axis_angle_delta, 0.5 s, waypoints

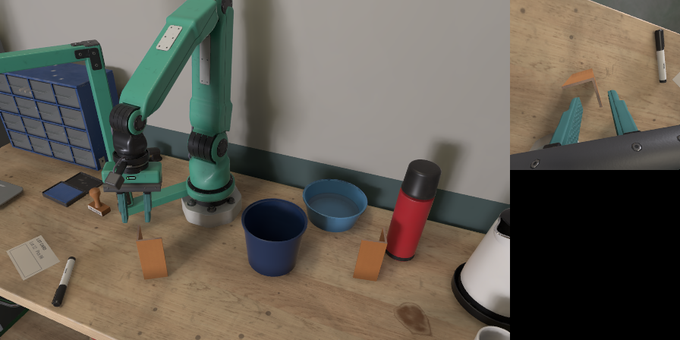R 136 -242 177, 6 -11 -99, -41 -91 8, 36. Camera 792 -363 712, -70 45 -55, 53 85 1

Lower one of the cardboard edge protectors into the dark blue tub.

position: -1.0 -0.1 -2.9; rotation: 0.82 0.47 0.31 7.6
